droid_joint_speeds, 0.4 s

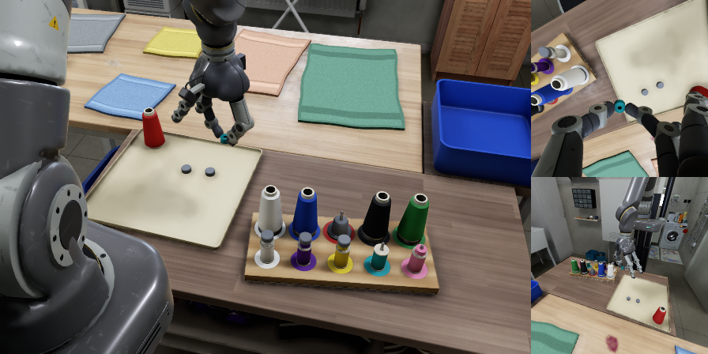R joints -19 40 -14 106 4 42 -88, 589 70 1023, 1 0 -100, 29 96 0, 16, tips 0 -20 176, 30 113 167, 0 19 178, -30 104 172. Torso joints 935. Base. Camera -98 -311 1620, 68 28 -68, 39 -92 0

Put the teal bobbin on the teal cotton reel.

[0.44, -0.11, 0.00, 0.18, 0.02, -0.08, -0.33, 0.99, 0.000, 0.000, 0.000, 0.000, 0.000, 0.000, 0.000, 0.000, 0.000, 0.000, 0.000, 0.000, 0.000, 0.000, 0.000, 0.000]
